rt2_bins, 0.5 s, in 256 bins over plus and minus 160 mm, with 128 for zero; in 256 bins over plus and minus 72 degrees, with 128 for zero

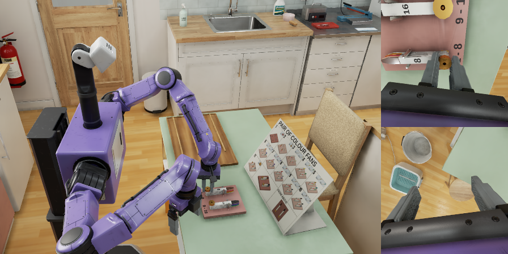R 383 -317 1052, 0 0 -100, 68 74 0, 94. L 484 25 856, 0 0 -100, -100 6 0, 23. Base. Camera 372 -1056 1910, 3 83 -56, 100 -3 1

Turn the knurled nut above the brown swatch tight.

0 128 128 128 128 128 128 0 127 127 128 128 128 88 208 128 128 128
